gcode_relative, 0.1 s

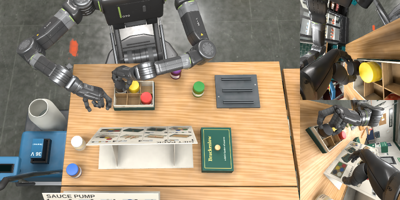R 560 -220 171, 49 0 -87, -1 100 0, 60, tips 15 9 124, 24 84 125, 6 84 126, -10 40 66, -21 40 59. L 430 -119 89, 26 -43 -86, 86 51 1, 44, tips 14 -17 124, 24 -76 125, 6 -75 125, -10 -43 56, -22 -42 50. Base. Camera 1119 -21 1530, -38 1 -93, 16 99 -5

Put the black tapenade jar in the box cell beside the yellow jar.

T2 G91 G1 X0.0 Y-0.2 Z-2.8 A0.0 B0.0 C0.0 S28.9
